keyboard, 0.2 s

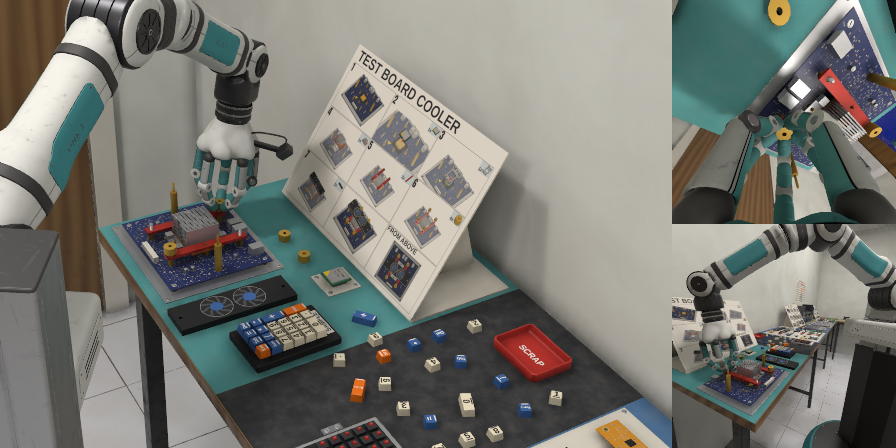R -156 1032 1603, -14 98 -16, -94 -18 -30, 15, tips 0 -15 146, 14 -6 145, 9 13 147, -9 13 147, -15 -5 146. Base. Camera 1085, 2 56 83, 100 -4 0

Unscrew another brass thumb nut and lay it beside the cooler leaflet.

> w1 i3 q19 j3 x15 index 1 1 0
